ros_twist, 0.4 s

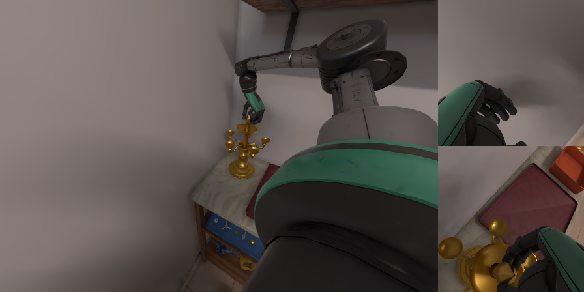R 406 -612 319, 35 3 -94, -89 -32 -34, 24, tips 15 27 124, 24 66 126, 6 64 125, -10 43 56, -22 42 51. L 268 230 -13, -3 4 -100, -100 4 3, 39, tips 15 -20 124, 21 -74 125, 4 -74 126, -12 -75 122, -28 -76 109. Base. Head -46 34. Camera 70 -64 604, 57 -59 -57, -72 -70 1

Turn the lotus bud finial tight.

right_twist: {linear: {x: 0.000, y: 0.000, z: 0.000}, angular: {x: 0.00, y: 0.00, z: 0.00}}
right_gripper: {position: 0.027}
right_thumb: {thumb_x: -0.013, thumb_y: -0.046, thumb_z: 0.012}
right_index: {index_x: 0.004, index_y: 0.034, index_z: 0.007}
right_middle: {middle_x: 0.000, middle_y: 0.023, middle_z: 0.008}
right_ring: {ring_x: 0.000, ring_y: 0.000, ring_z: 0.000}
right_little: {little_x: 0.000, little_y: 0.000, little_z: 0.000}
left_twist: {linear: {x: 0.000, y: 0.000, z: 0.000}, angular: {x: 0.00, y: 0.00, z: 0.00}}
left_gripper: {position: 0.039}
left_thumb: {thumb_x: 0.000, thumb_y: 0.000, thumb_z: 0.000}
left_index: {index_x: 0.000, index_y: 0.000, index_z: 0.000}
left_middle: {middle_x: 0.000, middle_y: 0.000, middle_z: 0.000}
left_ring: {ring_x: 0.000, ring_y: 0.000, ring_z: 0.000}
left_little: {little_x: 0.000, little_y: 0.000, little_z: 0.000}
cmd_vel: {linear: {x: 0.000, y: 0.000}, angular: {z: 0.000}}
head: {pan: 0.00, tilt: 0.00}
